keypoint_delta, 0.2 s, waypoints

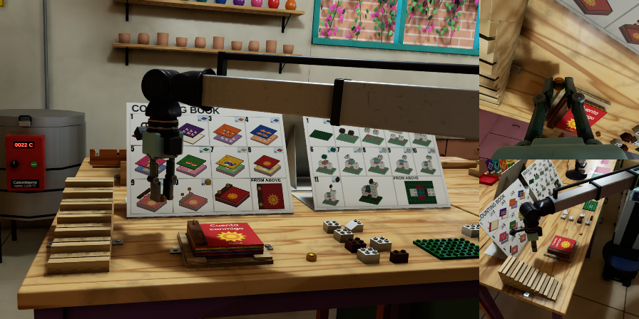R -155 252 964, 0 100 0, 73 0 69, 19. Camera 1202, 1 17 98, 100 -5 0

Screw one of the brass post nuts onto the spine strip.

R553496461511500503488500496
